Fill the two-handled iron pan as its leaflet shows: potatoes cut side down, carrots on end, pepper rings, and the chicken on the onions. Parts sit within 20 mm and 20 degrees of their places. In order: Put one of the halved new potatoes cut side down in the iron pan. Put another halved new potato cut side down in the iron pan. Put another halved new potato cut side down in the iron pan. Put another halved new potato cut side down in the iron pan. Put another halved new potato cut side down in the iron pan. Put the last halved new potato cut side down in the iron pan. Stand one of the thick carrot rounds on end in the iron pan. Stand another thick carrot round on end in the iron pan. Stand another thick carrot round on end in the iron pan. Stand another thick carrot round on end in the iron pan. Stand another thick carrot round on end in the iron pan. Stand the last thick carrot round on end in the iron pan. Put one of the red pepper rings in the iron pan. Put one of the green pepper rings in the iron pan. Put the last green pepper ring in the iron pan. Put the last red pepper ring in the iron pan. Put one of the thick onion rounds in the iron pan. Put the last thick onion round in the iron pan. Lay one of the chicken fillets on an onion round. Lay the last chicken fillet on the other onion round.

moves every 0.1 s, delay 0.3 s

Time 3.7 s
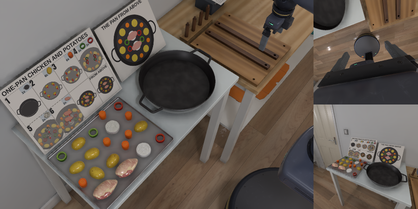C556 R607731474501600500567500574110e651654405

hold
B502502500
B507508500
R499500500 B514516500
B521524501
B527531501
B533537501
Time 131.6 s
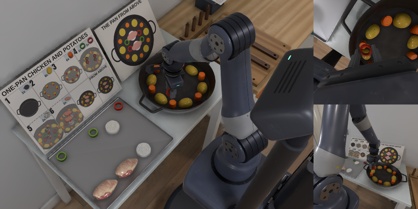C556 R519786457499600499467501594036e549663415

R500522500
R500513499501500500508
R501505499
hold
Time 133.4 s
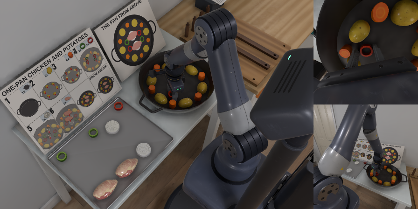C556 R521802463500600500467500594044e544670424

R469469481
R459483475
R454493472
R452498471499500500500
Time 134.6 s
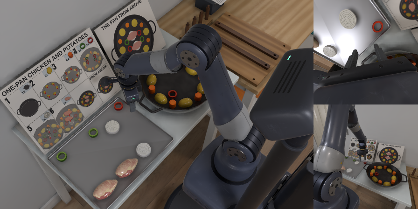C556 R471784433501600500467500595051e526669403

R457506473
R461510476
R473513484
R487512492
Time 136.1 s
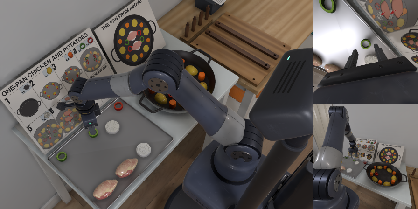C556 R442790416500600500467500594051e508682397

R501507500
R501515500
R501522500
R501523500
R501519500
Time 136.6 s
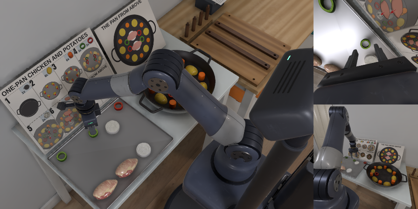C556 R442794416500600500467500594051e507683397

R501510500
R501504500
hold
hold
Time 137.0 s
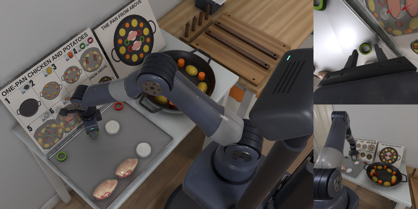C556 R442802416500600500467500594051e503688398

R501499500500500500497
hold
R502499500500500500497
hold
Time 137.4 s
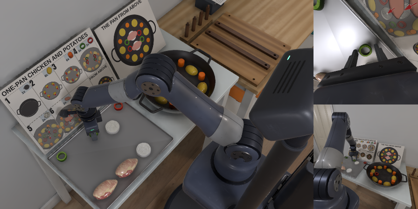C556 R442802416500600500467500594048e503688398

R501499500500500501497
R501499500
R501499500500500500497
hold
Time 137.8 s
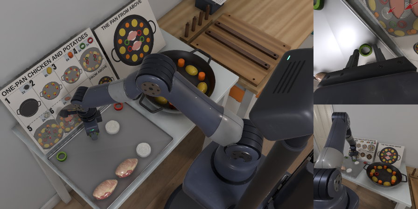C556 R442802416500600500467500594042e503688398

R502499500500500500497
hold
R501499500500500500497
hold
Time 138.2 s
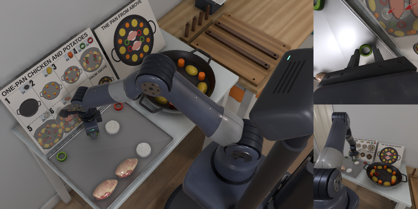C556 R442802416500600500467500594037e503688398

R501497500500500500497
R501489500500500500497
R501480500500500500497
R502471500500500501497
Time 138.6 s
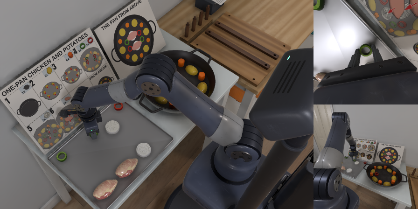C556 R442802416500600500467500594035e503688398

R502467500500500500497
R502479501500500500497
R501492501500500500497
R501499500
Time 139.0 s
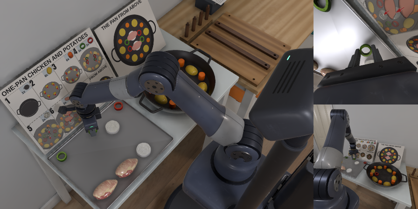C556 R442791416500600500467500595035e508682397

R501499500500500500497
R502498501
R506491504
R513485508
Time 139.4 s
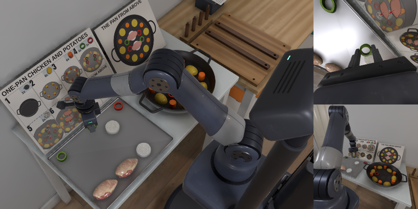C556 R442789416500600500467500595035e508681397

R526484518500499500500
R538487527
R544491531499498500500
R547495532500498500500
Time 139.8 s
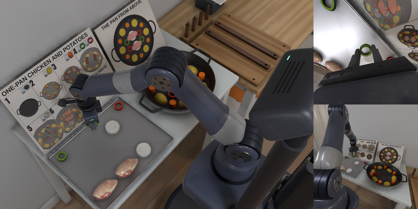C556 R446785419500600500467500594035e514677398

R546498533500498500500
R545499532500498500500
R546500532
R546500532501498500500
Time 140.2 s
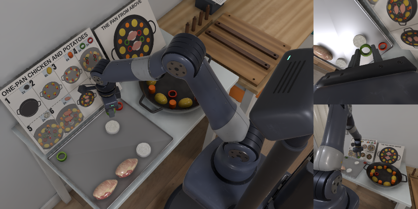C556 R465782432500600500464500593035e525670403

R546499532
R545499532500498499500
R545500532500498499500
R545500532
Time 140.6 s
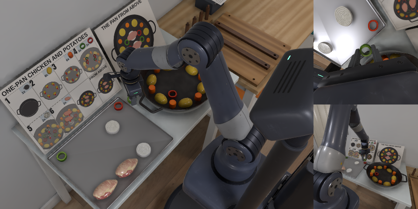C556 R487782448499600500462500592035e536666409

R545499531501498500500
R546499532
R545500532500498499500
R545501532500498499500
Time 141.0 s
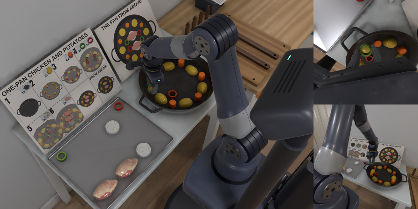C556 R507782462499600499459500591035e545664414

R544503532501498499500
R544507531
R537519526501499500500
R528531520
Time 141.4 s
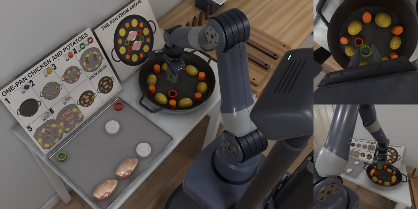C556 R527783476500600499456500590035e553665421

R515536511
R505533503
R501524500
R500514500500500500509
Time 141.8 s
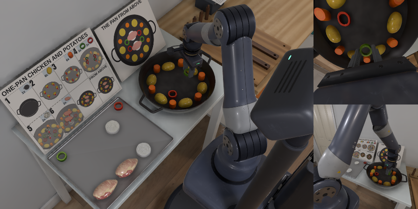C556 R540795484499600500455500589035e556671432

R500506499
hold
hold
hold
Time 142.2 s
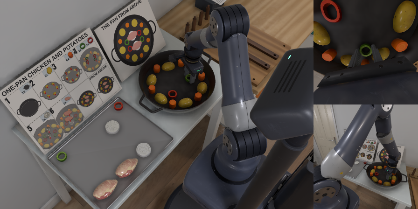C556 R540802485500600499455500589044e555676437

hold
hold
hold
R499500499
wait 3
R501490499
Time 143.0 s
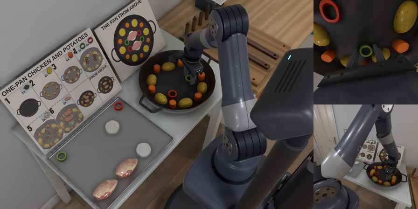C556 R539802484500600500455500589044e555675436

R500478498
R494465495
R487460489500502500505
R475467480500504500500
R465481472500505500500
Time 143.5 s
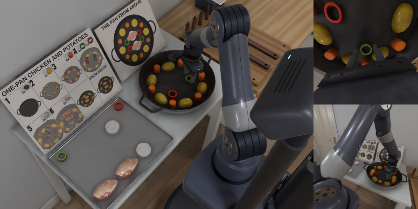C556 R538794483500600500455500589044e556671431

R459492468500506500500
R459497467500508500500
R459499467499508500500
R459500467499508500500
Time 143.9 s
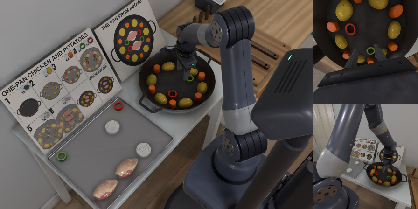C556 R524784473500600500462500593049e551665420

R458500467499508501500
R459500468500508501500
R459500468500508500500
R458500467499508500500
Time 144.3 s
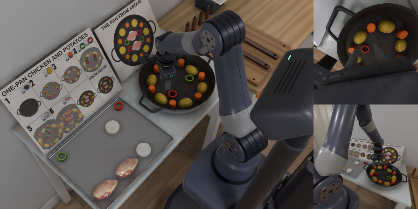C556 R505784459500600500474500597049e543664413

R459500468499508501500
R459499467500508501500
R459499467500508501500
R458499467499508501500
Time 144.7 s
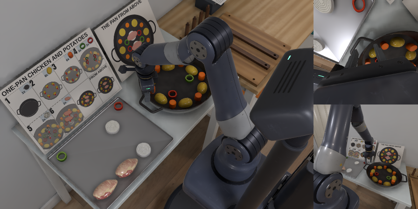C556 R487784445501600500486500599049e534666408

R458500467499508500500
R459500468500508500500
R460500468500508501500
R459499468499508501500
